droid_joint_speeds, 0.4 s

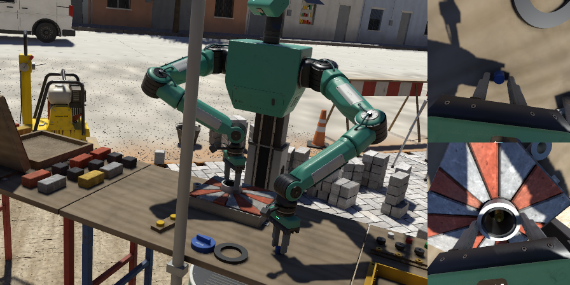R joints 81 11 -118 112 -112 66 -31, 379 19 82, 0 0 -100, -66 -75 0, 83. L joints 72 40 -104 74 -98 61 2, 645 315 26, 0 1 -100, -58 -81 -1, 36. Torso joints 811. Base. Camera 1891 610 748, -87 -39 -30, -44 89 9

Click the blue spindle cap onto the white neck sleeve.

[-0.03, -0.03, -0.07, -0.06, -0.04, -0.07, 0.01, 0.30, -0.02, -0.02, 0.00, -0.04, 0.01, -0.02, -0.02, 0.89, -0.002, 0.000, 0.000, 0.000]
